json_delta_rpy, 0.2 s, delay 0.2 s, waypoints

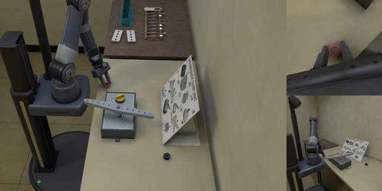R 270 147 24, 37 -24 -90, -54 -84 0, 33. Base. Camera 482 -1328 1332, 0 73 -69, 100 1 2

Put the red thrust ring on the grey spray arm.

{"arm": {"position": {"x": 10.4, "y": -29.8, "z": 70.0}, "rotation": {"roll": 0.2, "pitch": 0.0, "yaw": 0.1}, "grip": 0.00}, "base": {"forward": -0.1, "left": 0.0, "turn_left": 0.0}}
